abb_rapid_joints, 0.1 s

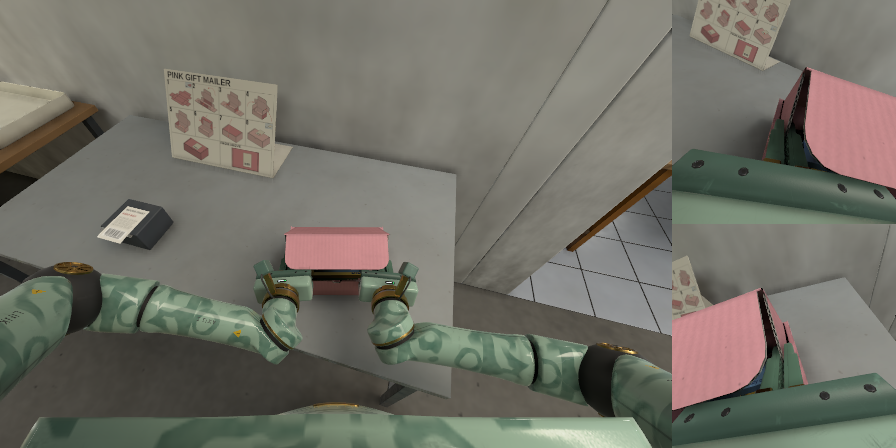R joints 29 29 -82 105 -13 -93 127, 443 -109 897, 93 -5 -35, -8 -99 -7, 3. L joints 54 27 -112 105 7 -108 151, 447 108 899, 94 2 -35, 5 -100 6, 3. Torso joints 416. Base. Head 0 52. Camera 116 0 1446, 62 0 -79, 0 -100 0
T_ROB_R: MoveAbsJ [29.2,29.1,-81.8,105.2,-13.4,-92.7,126.6], vmax, fine, tool0;
T_ROB_R: g_MoveTo 3.3;
T_ROB_L: MoveAbsJ [53.8,27.3,-111.6,105.4,6.7,-107.6,151.4], vmax, fine, tool0;
T_ROB_L: g_MoveTo 2.6;
Set_torso [416.3];
Set_base [0.0,0.0,0.0];
Set_head [0.0,52.0];

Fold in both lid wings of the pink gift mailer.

T_ROB_R: MoveAbsJ [29.1,29.0,-81.3,105.2,-12.7,-93.0,126.4], vmax, fine, tool0;
T_ROB_R: g_MoveTo 22.1;
T_ROB_L: MoveAbsJ [53.7,27.4,-111.3,105.2,7.2,-107.4,151.4], vmax, fine, tool0;
T_ROB_L: g_MoveTo 0.0;
Set_base [0.0,0.1,0.0];
